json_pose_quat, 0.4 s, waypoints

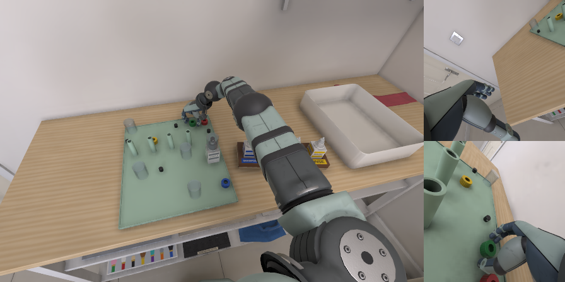R 681 -307 23, 0 0 -100, 86 50 0, 42, tips 12 12 104, 20 66 106, 5 67 105, -8 34 55. L 457 326 204, 0 0 -100, -100 0 0, 81, tips 13 10 103, 18 -89 104, 3 -89 105, -11 -90 102. Base. Head -33 48. Camera 121 -43 597, 55 -36 -75, -54 -84 0
{"right": {"position": [0.681, -0.307, 0.023], "rotation": [0.001, -0.498, -0.867, 0.001], "gripper": 0.042, "thumb": [0.012, 0.012, 0.104], "index": [0.020, 0.066, 0.106], "middle": [0.005, 0.067, 0.105], "ring": [-0.008, 0.034, 0.055]}, "left": {"position": [0.457, 0.326, 0.204], "rotation": [0.001, 0.707, -0.707, -0.001], "gripper": 0.081, "thumb": [0.013, 0.010, 0.103], "index": [0.018, -0.089, 0.104], "middle": [0.003, -0.089, 0.105], "ring": [-0.011, -0.090, 0.102]}, "base": [0.000, 0.000, 0.000], "head": [-0.574, 0.845]}

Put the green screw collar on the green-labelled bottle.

{"right": {"position": [0.681, -0.308, 0.023], "rotation": [-0.001, -0.501, -0.865, 0.003], "gripper": 0.031, "thumb": [0.012, 0.018, 0.104], "index": [0.020, 0.060, 0.106], "middle": [0.005, 0.061, 0.105], "ring": [-0.008, 0.033, 0.055]}, "left": {"position": [0.457, 0.325, 0.204], "rotation": [0.000, 0.707, -0.707, 0.000]}}
